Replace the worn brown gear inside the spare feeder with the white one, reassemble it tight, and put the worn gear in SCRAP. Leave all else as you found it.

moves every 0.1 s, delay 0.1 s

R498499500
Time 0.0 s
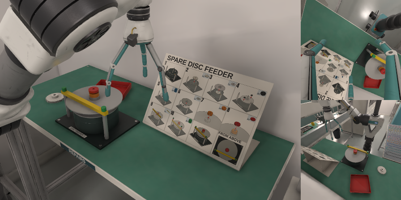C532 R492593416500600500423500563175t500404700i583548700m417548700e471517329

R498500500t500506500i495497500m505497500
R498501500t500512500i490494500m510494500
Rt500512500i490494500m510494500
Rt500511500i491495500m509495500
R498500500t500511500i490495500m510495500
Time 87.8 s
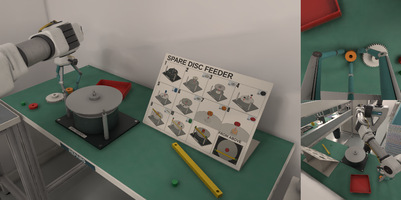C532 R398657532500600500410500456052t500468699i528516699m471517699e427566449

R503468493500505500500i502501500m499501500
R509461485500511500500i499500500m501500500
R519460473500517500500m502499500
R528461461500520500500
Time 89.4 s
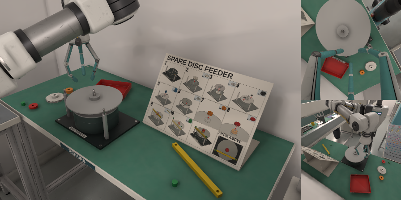C532 R434614481500600501405500531057t500465700i531517700m470518700e478528404

R525505463499520500500e519499461
R518522473499518500500e514506475
R510534484499513500500e510512488
R504538493
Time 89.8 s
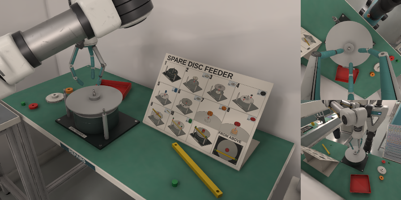C532 R443613469500600501413500550057t500465700i531517700m470518700e485526390

R500533498
R498524500t500502500i498499500m502499500
R498515499t500505500i493496500m505497500
R498508499t500505500i495497500
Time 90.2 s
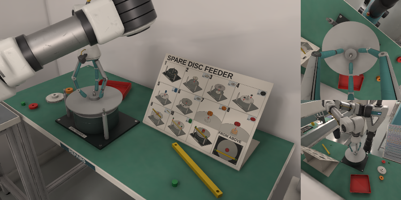C532 R445625466500600500418500557056t500466700i530517700m470517700e486531390

R499504500t500505500i495497500m505497500
Rt500505500i496498500m505497500
Rt500502499i496498499m503498499
Rt500508498i489494497m510494497
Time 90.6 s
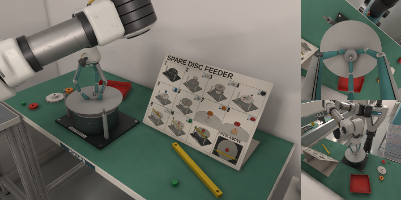C532 R445628466500600500418500557042t500472700i524513700m476514700e486532391

Rt500514496i482490494m517490494
Rt500517495i479488493m520489493
R498498499
R498494499t500515496
R498488500i479487493
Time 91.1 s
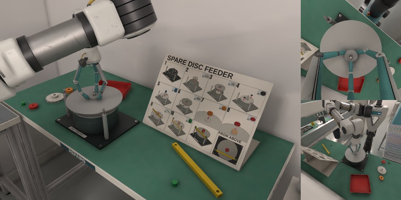C532 R445628466500600500418500557036t500475698i521513699m479512699e486532391

R498480500i480487493
R498472500
R498465499
R501462497500501500500
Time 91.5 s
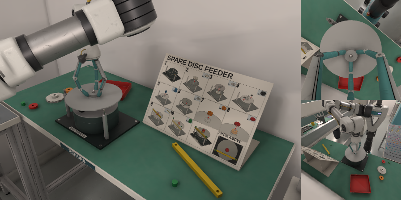C532 R445623466500600500418500557036t500475698i521513699m479512699e486530390

R507462490500503500500
R517467481500506500500
R528478468500507500500
R537491459500508500500e515503447
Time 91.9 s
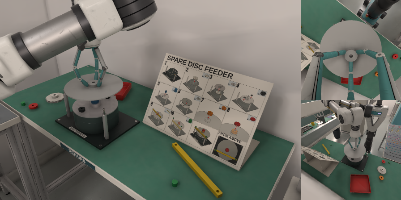C532 R448611463500600500420500560036t500475698i521513699m479512699e487526384

R542502452499508500500e516509440
R544507450499508500500e514514439
R544510450499508500500e512518438
R544510450500508499500e508520439
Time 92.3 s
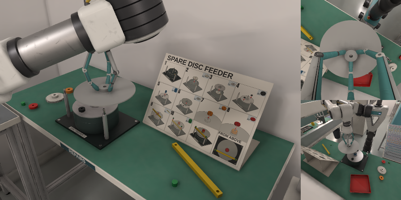C532 R459610451500600500425500566036t500475698i521513699m479512699e491528365

R544511450499508499500i480486493m520491494e505521440
R542511452499508499500
R538511457499509500500
R531516464500509500500
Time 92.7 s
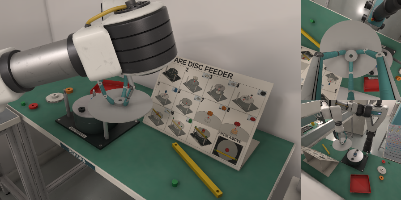C532 R475614434500600500431500573036t500475698i522512699m480512699e493534345

R522528474500508500500
R515541482500508499500
R510553488499508499500e502520491
R507560491499508499500i478487492m518490494e503522495
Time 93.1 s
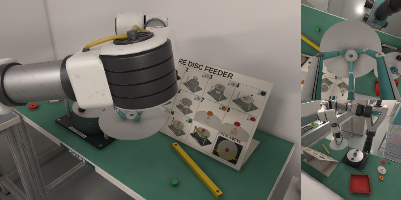C532 R486623421499600500440499580036t500475698i522512699m480513699e493542333

R505560492500508500500e503526497
R503556493500508500500
R502547495500507500500
R500538497500505499500
